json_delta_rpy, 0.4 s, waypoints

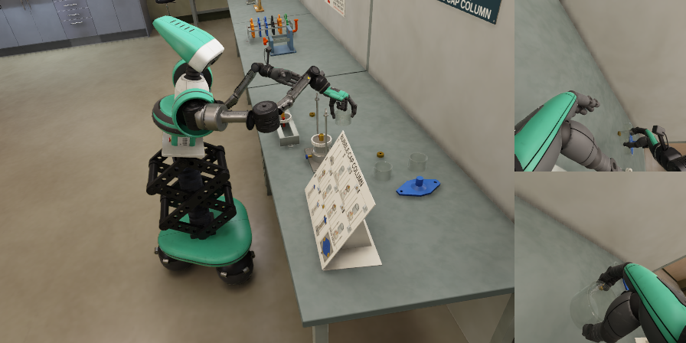R 697 -214 935, 10 -21 -97, 86 -47 19, 64, tips 16 7 125, 23 85 126, 6 85 125, -10 41 58, -21 40 52. L 566 116 999, 25 -97 4, -89 -21 41, 96, tips 15 12 123, 21 -106 124, 4 -106 125, -13 -107 122, -28 -104 102. Base. Camera 150 -1623 1740, 8 81 -58, 98 -18 -11

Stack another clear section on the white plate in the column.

{"right": {"position": {"x": -16.5, "y": -52.1, "z": 64.8}, "rotation": {"roll": -0.8, "pitch": 1.8, "yaw": 18.8}, "grip": 0.51, "thumb": {"thumb_x": 0.8, "thumb_y": 23.3, "thumb_z": -2.0}, "index": {"index_x": -0.9, "index_y": -9.4, "index_z": -0.2}, "middle": {"middle_x": 0.0, "middle_y": -13.6, "middle_z": -2.1}, "ring": {"ring_x": -0.5, "ring_y": 1.3, "ring_z": -1.3}, "little": {"little_x": 0.2, "little_y": 0.5, "little_z": -0.6}}, "left": {"position": {"x": 0.1, "y": -0.2, "z": 0.1}, "rotation": {"roll": 0.1, "pitch": 0.0, "yaw": 0.1}}, "base": {"forward": -0.2, "left": 0.1, "turn_left": 0.0}}
